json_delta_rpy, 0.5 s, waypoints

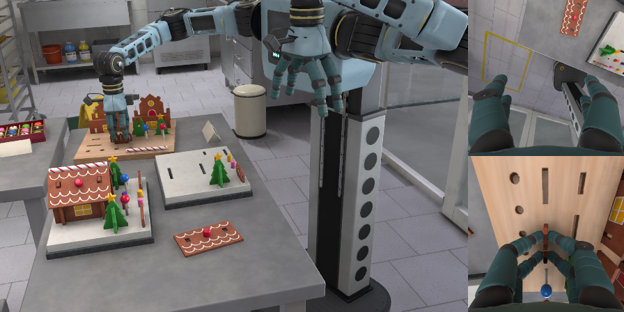R 483 -369 49, 0 0 -100, -47 -88 0, 3, tips 18 -10 131, 19 9 132, -19 8 132, -19 -11 131. L 358 327 301, 0 0 -100, 0 -100 0, 112, tips 19 66 131, 19 -66 131, -19 -66 131, -19 66 131. Base. Camera 916 945 563, -49 -77 -41, -83 56 -4

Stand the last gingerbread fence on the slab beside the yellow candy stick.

{"right": {"position": {"x": -1.9, "y": 2.7, "z": 22.2}, "rotation": {"roll": 0.0, "pitch": 0.0, "yaw": -1.0}, "grip": 0.00, "thumb": {"thumb_x": 0.0, "thumb_y": 12.1, "thumb_z": -6.1}, "index": {"index_x": 0.0, "index_y": -18.0, "index_z": -10.0}, "middle": {"middle_x": 0.0, "middle_y": -19.6, "middle_z": -10.7}, "ring": {"ring_x": 0.0, "ring_y": 18.7, "ring_z": -9.7}}, "left": {"position": {"x": 0.4, "y": -0.4, "z": 0.0}}, "base": {"forward": 0.0, "left": 0.1, "turn_left": 0.0}}
